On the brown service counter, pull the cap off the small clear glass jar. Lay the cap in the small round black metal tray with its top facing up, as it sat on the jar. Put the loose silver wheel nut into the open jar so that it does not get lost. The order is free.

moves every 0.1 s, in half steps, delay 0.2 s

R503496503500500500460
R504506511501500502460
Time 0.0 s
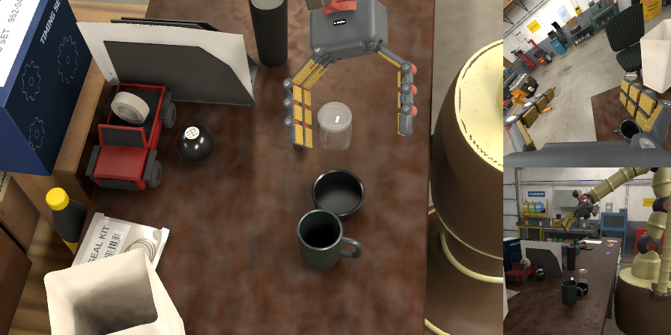C560 R516693371497537407412543520132e610617436

R504520526504502505460
R505538547509502508500
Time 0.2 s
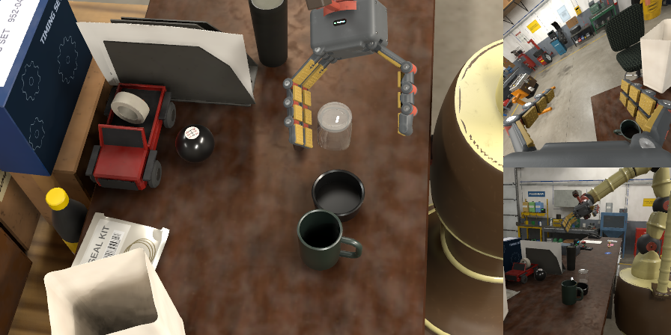C560 R516694371497537407411542520132e610617436

R505554566512502511460
R505566578513504515460
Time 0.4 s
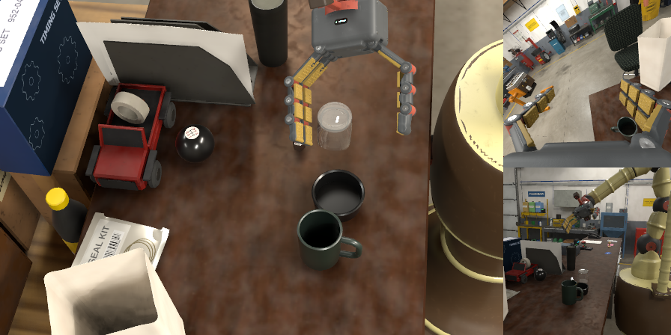C560 R517698376495539408411539522125e611618436

R504572583516504516463
R506574582518504515500
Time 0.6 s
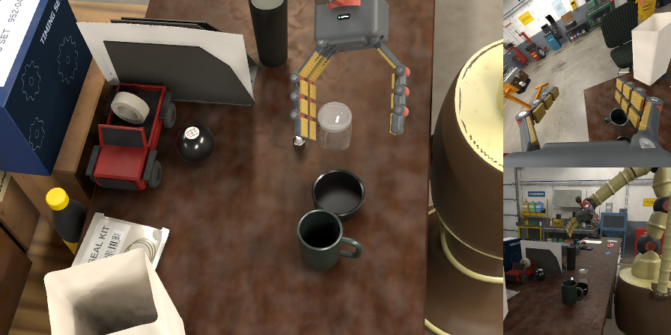C560 R517705384491543410409533525109e610618436

R506572582518506517500
R506572582518504515500
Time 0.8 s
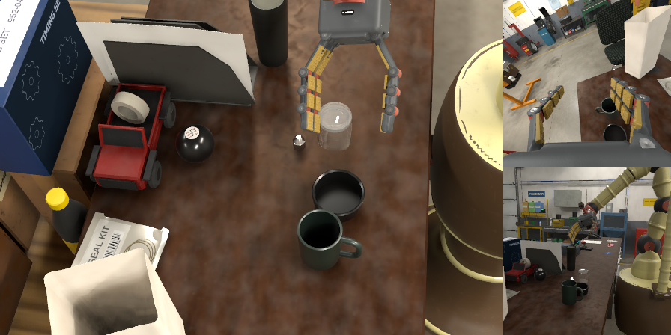C560 R517713393487547413408527528090e608619437

R506574582517504513500
R502574583515504514500
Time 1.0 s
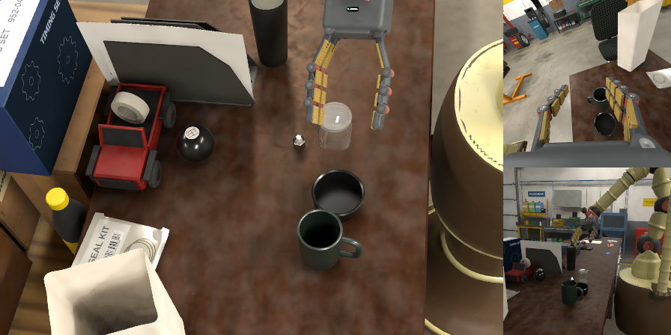C560 R518721401483551416407519531081e607619437

R505574585515504514500
R505574585517504513500
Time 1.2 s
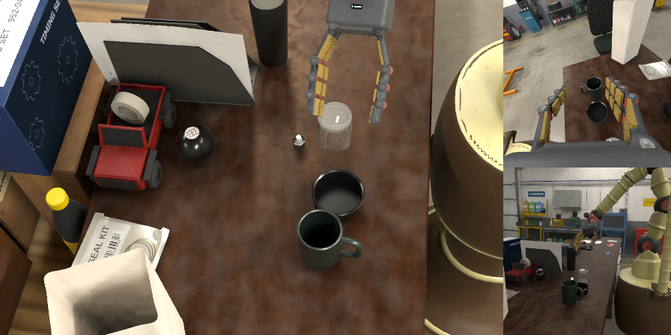C560 R518729410479554419407513533081e603620439

R504574583520504515500
R505570580518504515500
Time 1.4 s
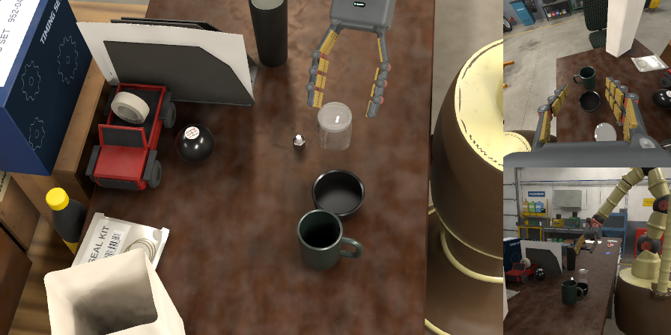C560 R518738419475557422407506535081e599621441

R506566576514504512500
R504556564513504508500
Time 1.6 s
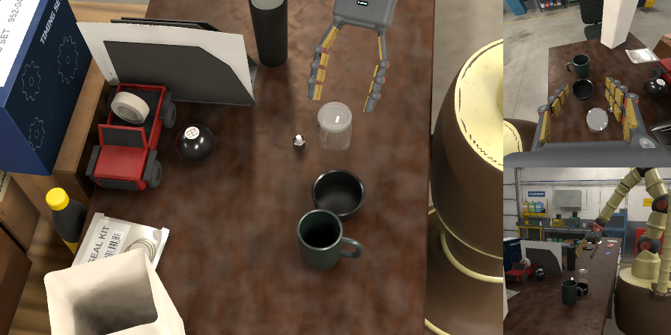C560 R518745428470560425407499536081e596623445

R500538546511502507500
R502520525508502504500
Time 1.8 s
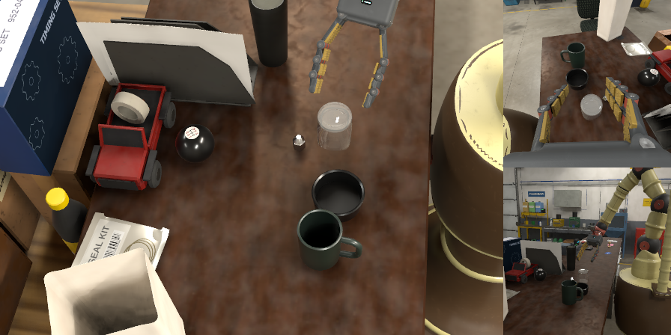C560 R519752435467561428408494538081e592625449

R503506510
hold
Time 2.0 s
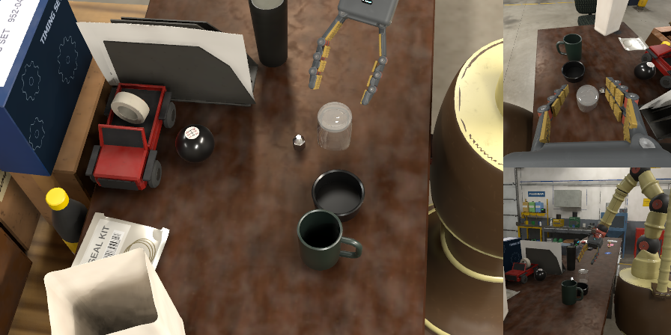C560 R519754438466562430408492538081e591626450

hold
hold
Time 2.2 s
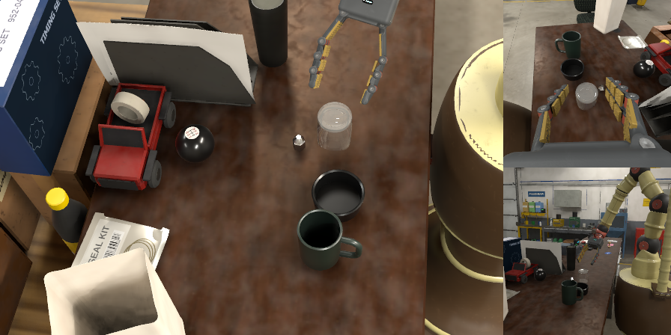C560 R519755438465563430408492538081e591626450

hold
hold
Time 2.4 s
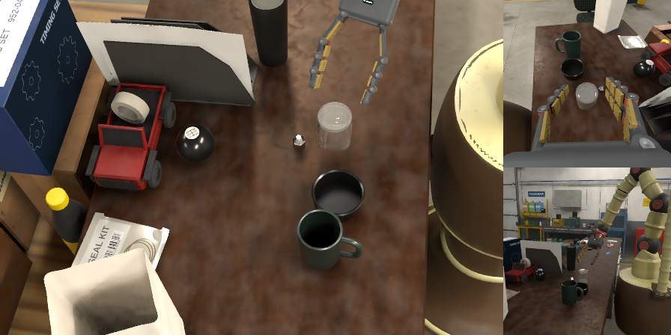C560 R519755438465563431408492538081e591626450

R503496501
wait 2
R502498499
R502514499
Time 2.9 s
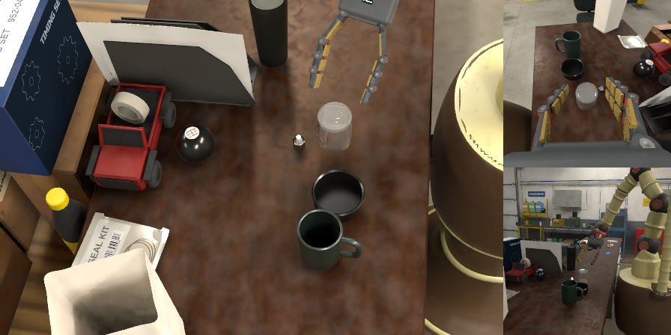C560 R519755438465563431408492538081e591626450

R501530497
R499540492
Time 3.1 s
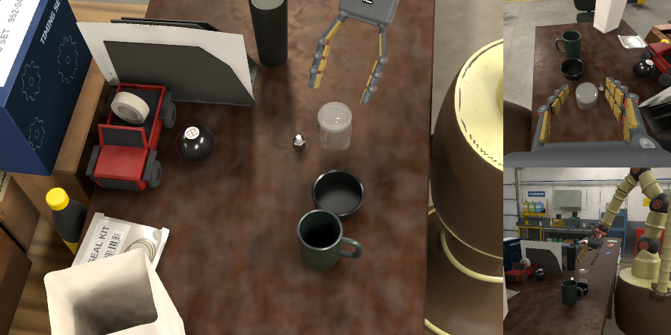C560 R519756438466563431408492538081e590626451

R498540488
R498536486
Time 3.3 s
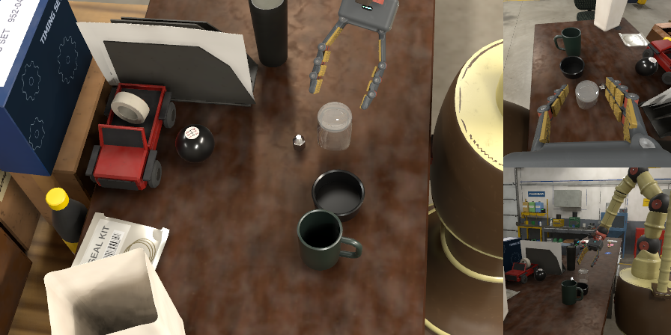C560 R518760437466563430408492538081e587628453

R498526488
R500514494
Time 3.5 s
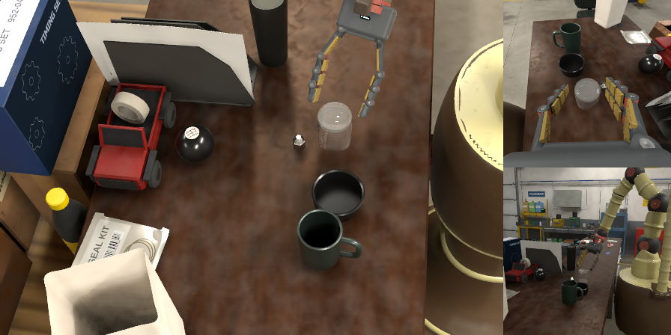C560 R518765436466563430408492538081e584630455

hold
hold
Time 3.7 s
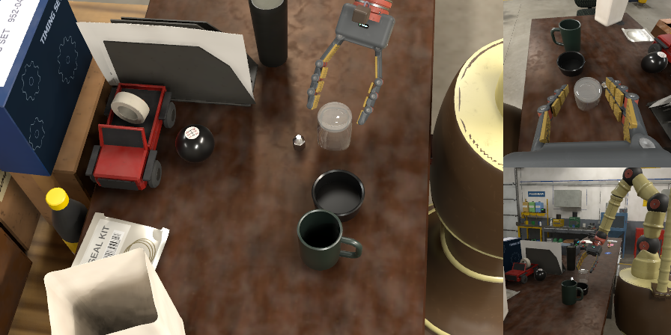C560 R517767435466563430408492538081e582631455

R502496499500500500479
hold
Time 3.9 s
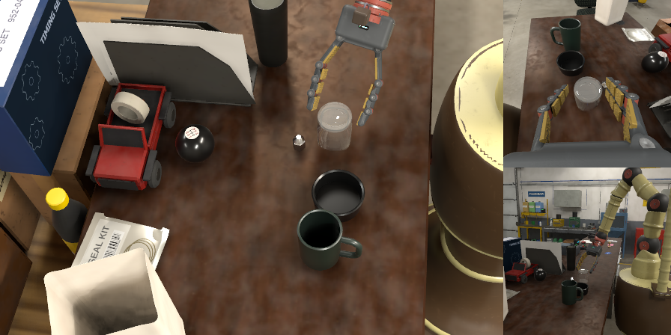C560 R517767435465563430408492538081e582631455

hold
hold
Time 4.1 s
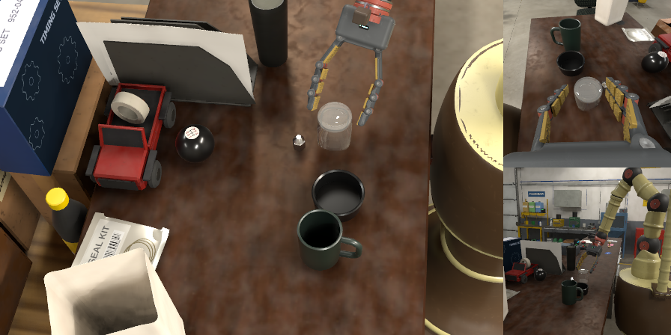C560 R517767435466563430408492538080e582631455

hold
hold
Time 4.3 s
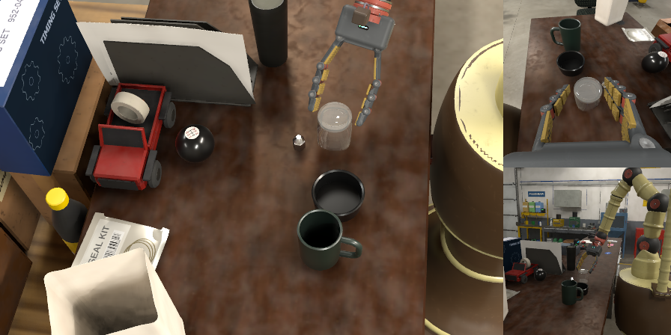C560 R517767435466563430408492538067e582631455

hold
hold
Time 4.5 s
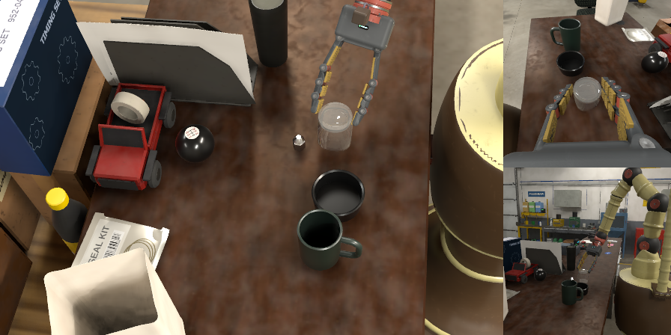C560 R517767435466563430408492538062e582631455

R504498501500500500497
hold
R506498500
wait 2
